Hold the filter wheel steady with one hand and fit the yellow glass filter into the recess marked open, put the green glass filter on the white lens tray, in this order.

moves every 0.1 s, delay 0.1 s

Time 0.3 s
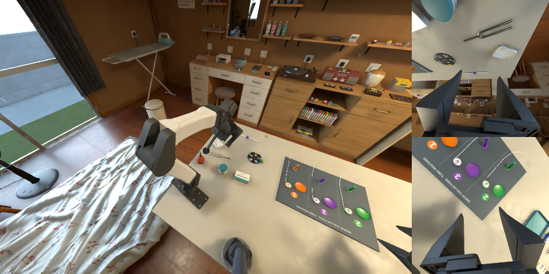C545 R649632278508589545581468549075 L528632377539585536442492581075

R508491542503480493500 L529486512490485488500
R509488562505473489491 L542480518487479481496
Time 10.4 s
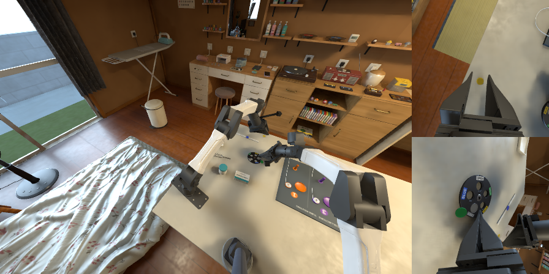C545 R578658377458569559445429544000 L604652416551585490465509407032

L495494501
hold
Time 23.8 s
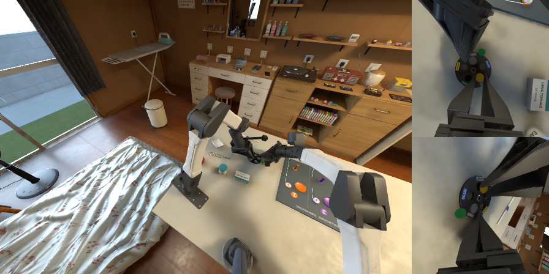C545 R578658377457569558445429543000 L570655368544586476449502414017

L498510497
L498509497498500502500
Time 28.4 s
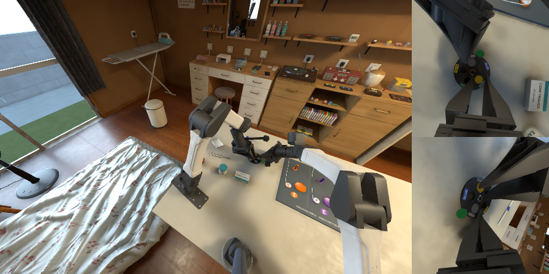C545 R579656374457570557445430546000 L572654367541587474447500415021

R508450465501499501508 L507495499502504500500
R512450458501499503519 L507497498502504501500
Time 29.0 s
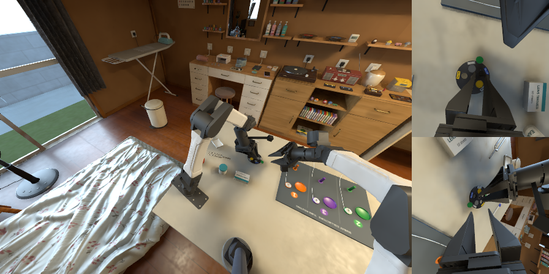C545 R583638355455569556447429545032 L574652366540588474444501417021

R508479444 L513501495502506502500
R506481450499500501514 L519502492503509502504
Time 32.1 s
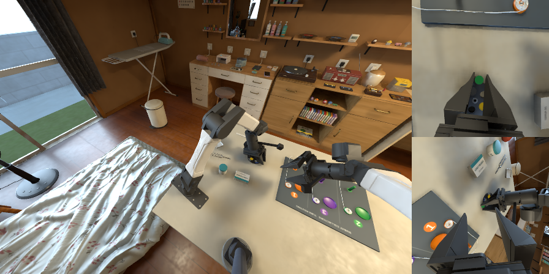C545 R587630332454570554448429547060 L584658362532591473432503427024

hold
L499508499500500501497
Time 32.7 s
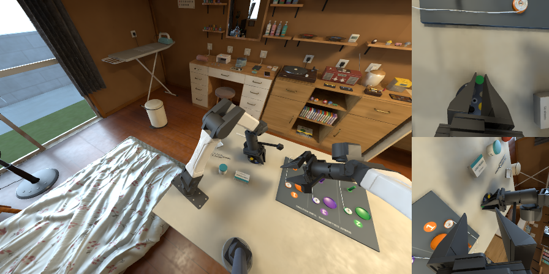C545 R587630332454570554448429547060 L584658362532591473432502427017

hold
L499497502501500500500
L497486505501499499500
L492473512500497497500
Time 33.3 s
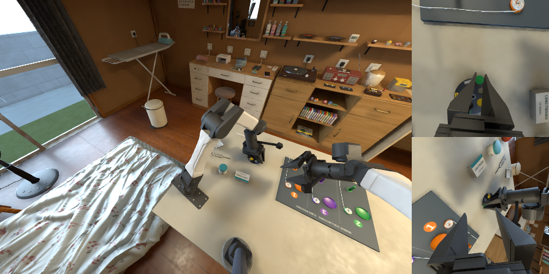C545 R587630332454570554448429547060 L580654364534590472434502425017

L473468539495488487500
L465481538494486488500
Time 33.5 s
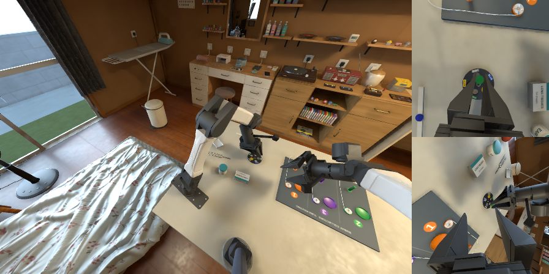C545 R587630332454570554448429547060 L578649370540588474438505422017

L459490536494486489500
L457495534495485491500
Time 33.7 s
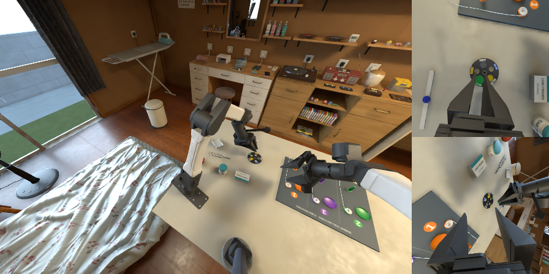C545 R587630332454570554448429547060 L570646378550583474447505415017

L457496534497484493500
L455496533499483496500
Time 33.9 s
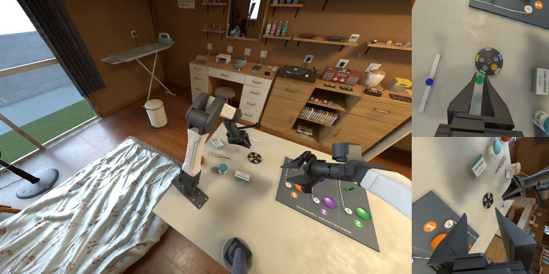C545 R587630332454570554448429547060 L563646384555580477456505410017

L452496531500483498500
L449498527501483500500
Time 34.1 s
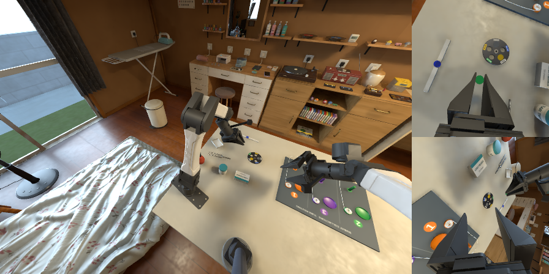C545 R587630332454570554448429547060 L555646390557580483465505406017

L447500524501482502500
L447503520501482505500
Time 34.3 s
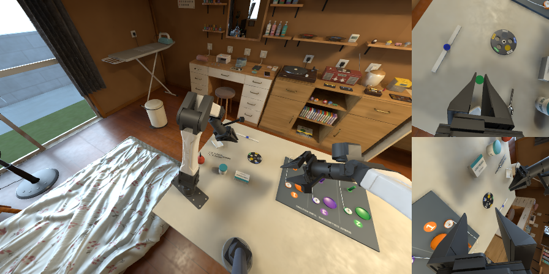C545 R587630332454570554448429547060 L546646394558581489475505403017

L448506518501482508500
L453509514501484509500
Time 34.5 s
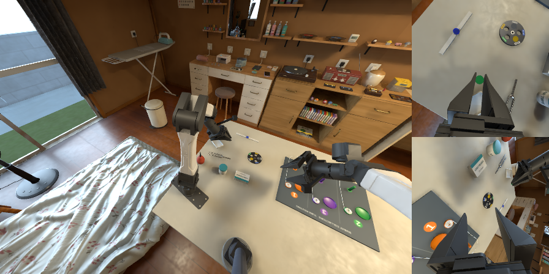C545 R587630332454570554448429547060 L537647398556583496485504401017

L458510510501485508500
L466510507501488506500
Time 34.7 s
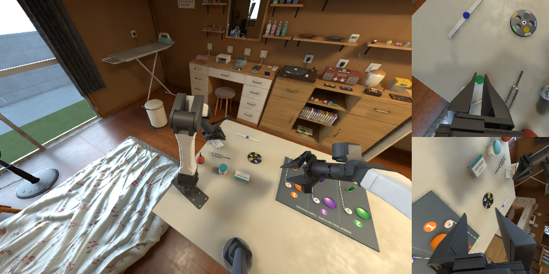C545 R587630332454570554448429547060 L530649400552586500494504400017

L474507505501491505500
L484504504501494503500
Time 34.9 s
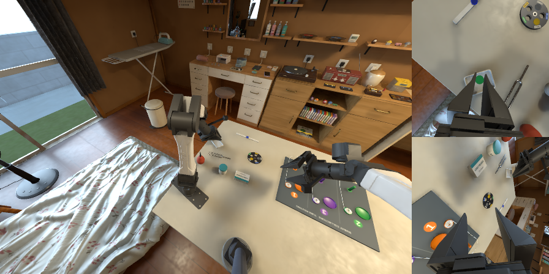C545 R587630332454570554448429547060 L525650400549587503499504400017

L491501502
hold
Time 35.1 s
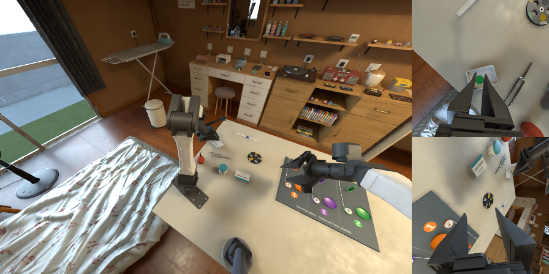C545 R587630332454570554448429547060 L524651401548587504501504400017

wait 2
L498503500500499501500
L499507499
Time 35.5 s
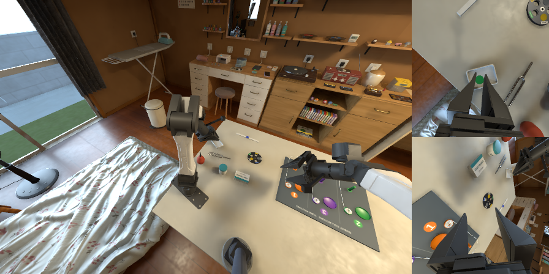C545 R587630332454570554448429547060 L524651401548587504502504400017

L500513497499498501500
L501518495
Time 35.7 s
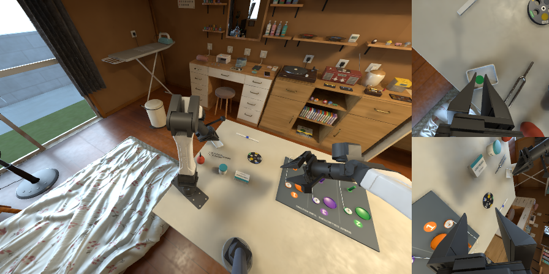C545 R587630332454570554448429547060 L524652400548587505502504400017

L502520494498498501500
L502519494497499501500
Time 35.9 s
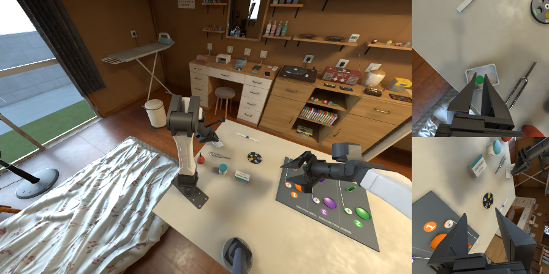C545 R587630332454570554448429547060 L524655400548588505503504400017

L501516495
L500513497
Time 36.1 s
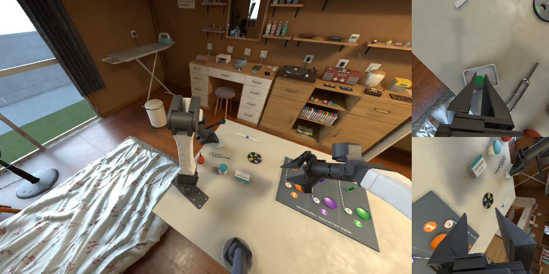C545 R587630332454570554448429547060 L524657399548588504503503400017

L500510498
hold
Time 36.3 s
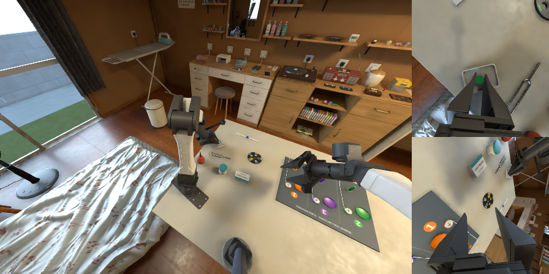C545 R587630332454570554448429547060 L525657399548587504503503400017

L499508497498500502500
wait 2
L499508497498500502505
hold
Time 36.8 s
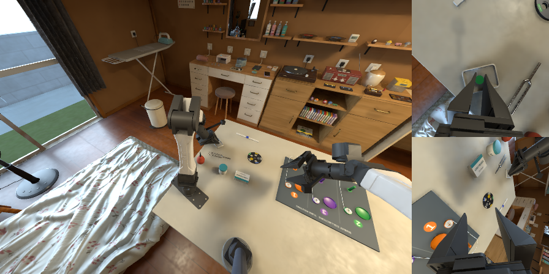C545 R587630332454570554448429547060 L525657399548587504503503400017

hold
hold
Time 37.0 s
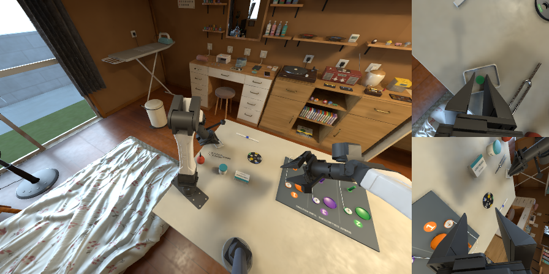C545 R587630332454570554448429547060 L525657400548587505503503400022

hold
L499507496
L499505496
L499497498499500501500
L498488499500500500500
L495472500501500497500
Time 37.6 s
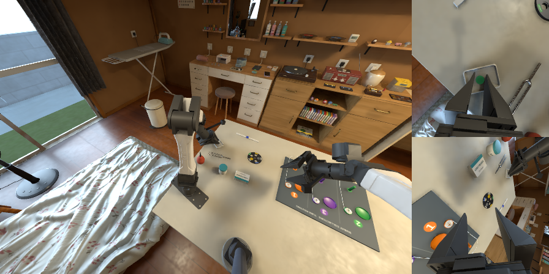C545 R587630332454570554448429547060 L525657400548587505503503400022

L493455502503500493513
L488445505504500488500
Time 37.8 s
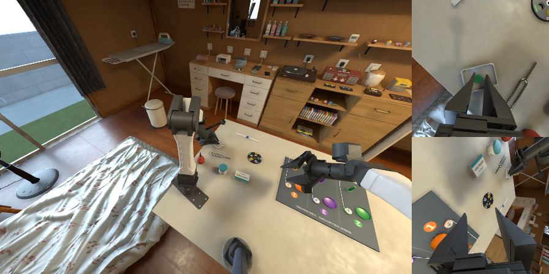C545 R587630332454570554448429547060 L524655398549587503503501400022

L486444504504500486514
L485450502503500486500
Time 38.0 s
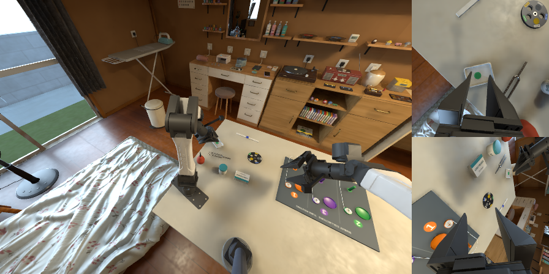C545 R587630332454570554448429547060 L522645399555583505504503400045

L487455500503500487513
L489463500503499489500
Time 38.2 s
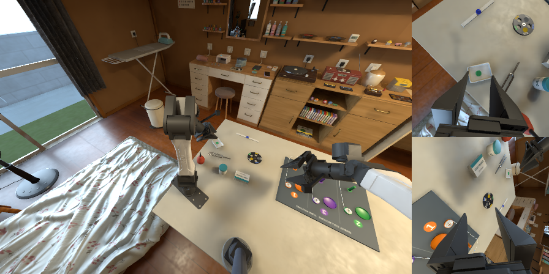C545 R587630332454570554448429547060 L519637399562578506504504400058

L492470500503499492500
L495480500
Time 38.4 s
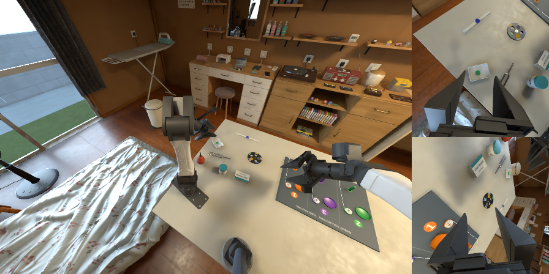C545 R587630332454570554448429547060 L518632399566575507505504400060

hold
hold
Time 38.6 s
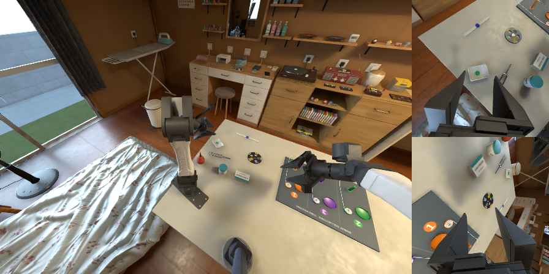C545 R587630332454570554448429547060 L517630399568573507506505400060

hold
hold
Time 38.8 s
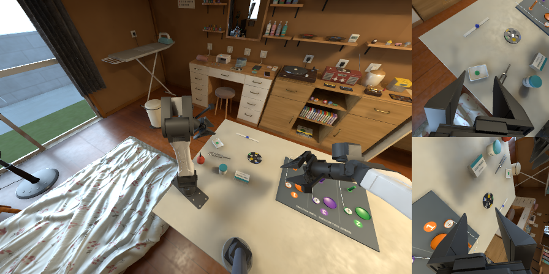C545 R587630332454570554448429547060 L517630398568573507506504400060

hold
hold
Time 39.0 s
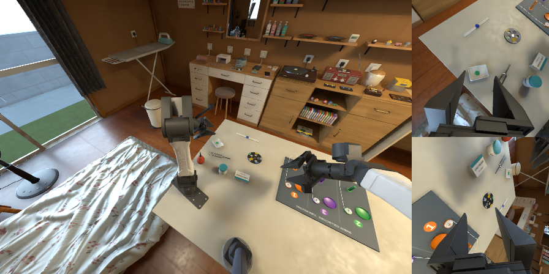C545 R587630332454570554448429547060 L517630398568573507506504400060

hold
hold
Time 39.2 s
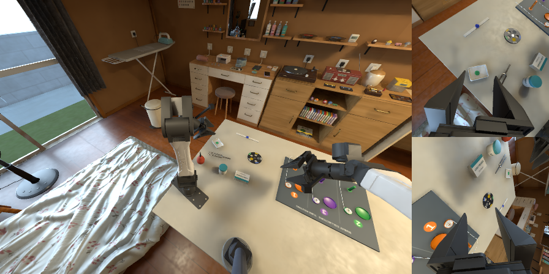C545 R587630332454570554448429547060 L517630398568573507506504400060

hold
hold
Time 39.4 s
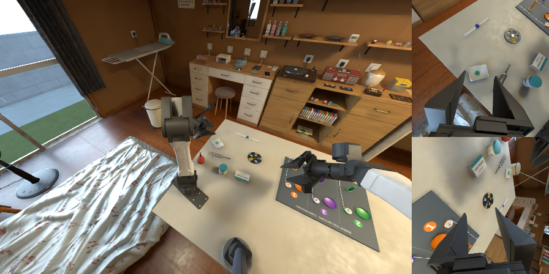C545 R587630332454570554448429547060 L517630398568573507506504400060

done
